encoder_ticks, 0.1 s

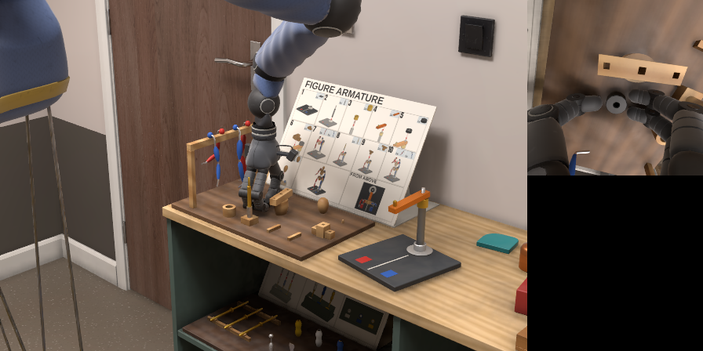R joints 69 24 -105 76 -63 -13 -49, 778 -120 15, 0 1 -100, -98 -18 0, 38, tips 0 -31 159, 15 29 160, -15 30 160. Torso joints 921. Base. Camera -769 -1289 825, 75 56 -35, 60 -80 -1
2837,2325,858,2918,1333,1900,1494,38,0,-31,159,15,29,160,-15,30,160,921,0,0,2048

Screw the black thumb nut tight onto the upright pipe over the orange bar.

2837,2325,858,2918,1334,1900,1494,32,0,-26,159,15,24,160,-15,25,160,921,0,0,2048
